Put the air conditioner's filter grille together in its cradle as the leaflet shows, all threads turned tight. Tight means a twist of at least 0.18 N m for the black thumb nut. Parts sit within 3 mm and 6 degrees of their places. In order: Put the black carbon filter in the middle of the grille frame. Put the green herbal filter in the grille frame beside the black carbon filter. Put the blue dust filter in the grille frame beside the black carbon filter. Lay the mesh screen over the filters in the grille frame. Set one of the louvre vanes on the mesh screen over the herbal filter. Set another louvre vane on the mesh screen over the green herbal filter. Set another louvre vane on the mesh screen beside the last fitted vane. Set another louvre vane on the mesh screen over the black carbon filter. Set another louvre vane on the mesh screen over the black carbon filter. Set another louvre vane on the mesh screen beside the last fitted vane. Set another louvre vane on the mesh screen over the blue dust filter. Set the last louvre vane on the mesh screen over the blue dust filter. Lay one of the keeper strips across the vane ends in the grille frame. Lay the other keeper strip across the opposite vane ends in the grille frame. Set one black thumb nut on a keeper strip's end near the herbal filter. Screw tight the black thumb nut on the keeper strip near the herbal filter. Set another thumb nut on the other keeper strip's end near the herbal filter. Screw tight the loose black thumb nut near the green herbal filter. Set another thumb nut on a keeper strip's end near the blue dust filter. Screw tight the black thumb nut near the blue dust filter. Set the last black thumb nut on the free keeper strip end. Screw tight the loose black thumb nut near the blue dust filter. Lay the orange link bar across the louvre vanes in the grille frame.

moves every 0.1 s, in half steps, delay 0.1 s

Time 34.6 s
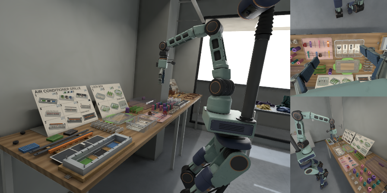C510 R533526560500600500477500403138e600431509

hold
B500501500
B501503499
B503506498
B505509497
B506513496
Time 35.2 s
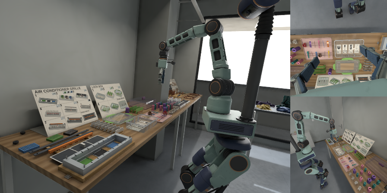C510 R533526560500600500477500403138e599431508

B507516495
B508518494
B509521493
B510524492
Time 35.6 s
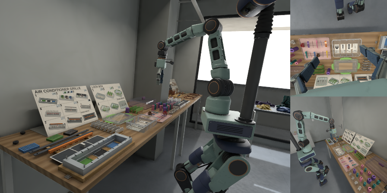C510 R530526555500600500476500403138e595431503

B512526491
B513528491
B514530490
B514531490
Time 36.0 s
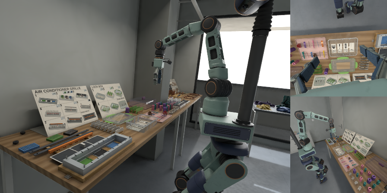C510 R524526548500600500473500404138e588431493

B516534489
B516535488
B517537488
B517538488
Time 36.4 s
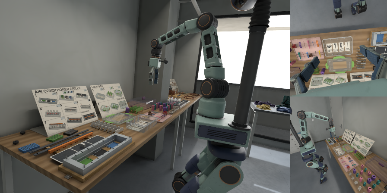C510 R516526538500600500470500405138e579431482

B517538487
B518538487
B518538487
B518539487
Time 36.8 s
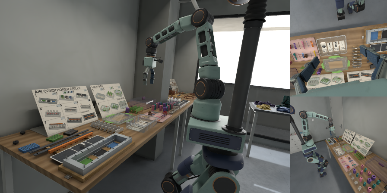C510 R507526528500600500466500406138e567431469

B517539487
B517538488
B517537488
B517536488
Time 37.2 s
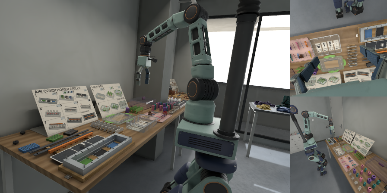C510 R497526517500600500462500407138e555431457

B516536488
B515534489
B515532489
B514531490
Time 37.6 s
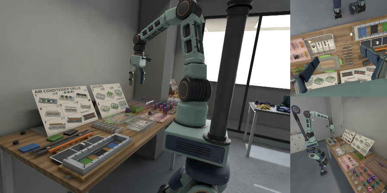C510 R488526508500600500459500409138e544431445

B513529491
B512526491
B511523492
B510521493
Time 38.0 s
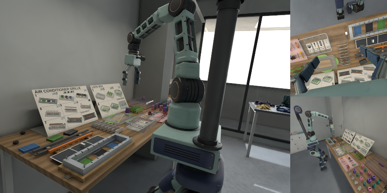C510 R480526501500600500457500410138e534431437

B509519494
B507516495
B505513496
B504510496
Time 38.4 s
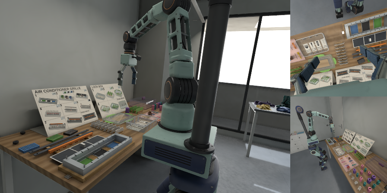C510 R475526497500600500455500411138e527431431

B503507497
B502504499
hold
hold
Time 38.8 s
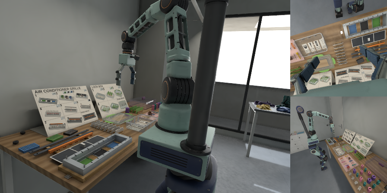C510 R473526495500600500454500411138e525431429

hold
R489508500500502500497
R475518497500506500489
R454534498500512500500
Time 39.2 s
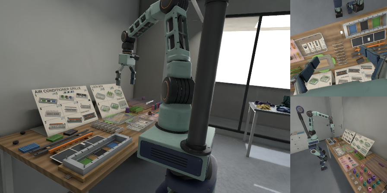C510 R472527495500600500453500411138e525431430

R434550497500516500484
R413564495500520500500
R400572494501524502483
R396576494501526502500
